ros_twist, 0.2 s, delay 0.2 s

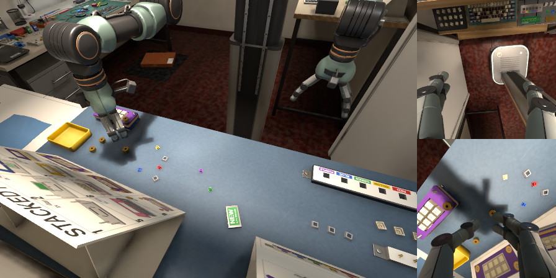R 489 -234 74, 0 0 -100, 64 77 0, 19, tips 0 -19 145, 12 18 147, -12 18 147. L 173 263 62, -1 -1 -100, -13 -99 1, 126, tips 0 75 145, 12 -74 147, -12 -74 147. Base. Camera 757 152 471, -61 -27 -75, -37 93 -3

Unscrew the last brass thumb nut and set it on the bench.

right_twist: {linear: {x: -0.038, y: -0.023, z: -0.001}, angular: {x: 0.00, y: -0.02, z: -2.09}}
right_gripper: {position: 0.020}
right_thumb: {thumb_x: 0.000, thumb_y: 0.000, thumb_z: 0.000}
right_index: {index_x: 0.000, index_y: 0.000, index_z: 0.000}
right_middle: {middle_x: 0.000, middle_y: 0.000, middle_z: 0.000}
left_twist: {linear: {x: 0.000, y: 0.000, z: 0.000}, angular: {x: 0.00, y: 0.00, z: 0.00}}
left_gripper: {position: 0.126}
left_thumb: {thumb_x: 0.000, thumb_y: 0.000, thumb_z: 0.000}
left_index: {index_x: 0.000, index_y: 0.000, index_z: 0.000}
left_middle: {middle_x: 0.000, middle_y: 0.000, middle_z: 0.000}
cmd_vel: {linear: {x: 0.000, y: 0.000}, angular: {z: 0.00}}
